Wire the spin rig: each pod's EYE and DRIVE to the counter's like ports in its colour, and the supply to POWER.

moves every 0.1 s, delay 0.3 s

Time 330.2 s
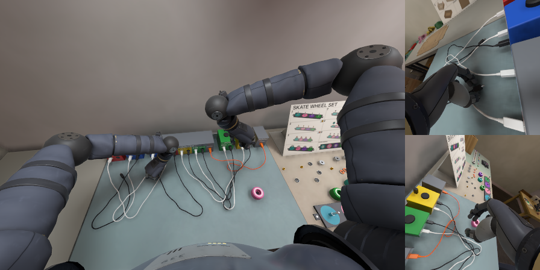C550 R535615337501600505599500489025t515527625i524567625m506567625r490541566l478540559e578535322 L438670329497600504582500558025t515473624i523433625m506434625r490460566l478461559e408579304 E493550

L499501501500499500500
L499501501t500495500i500505500m500504500
Lt500496500i500505500m500504500
Lt500496500i500505500m500504500
Lt500495500i500505500m500504500
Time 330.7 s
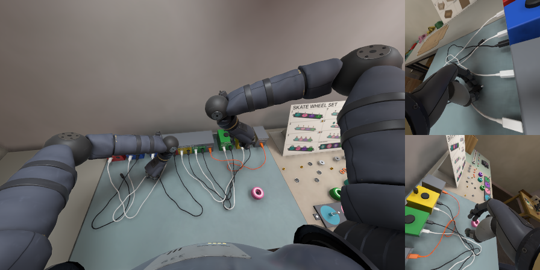C550 R535615337501600505599500489025t515527625i524567625m506567625r490541566l478540559e578535322 L438670330497600504581500558018t515470624i523437625m506437625r490460566l478461559e408579304 E493550

Lt500495500i500505500m500504501
L500500499t500499500i500502500m500504501
L500497498t500495498i500502499m500501499
L501492497t501488496i499505498m500503498r500500498l501500499
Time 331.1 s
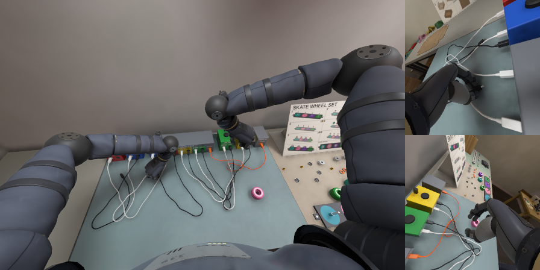C550 R535615337501600505599500489025t515527625i524567625m506567625r490541566l478540559e578535322 L438669330498600504581499558010t515467625i524442626m506441625r490460566l478461559e408579304 E493550

L502484496t502482494i498507497m500505496r500500497l501500497
L503480496t502487496m500505497
L502486498m499506497r500500497
Lr500500497l500500498
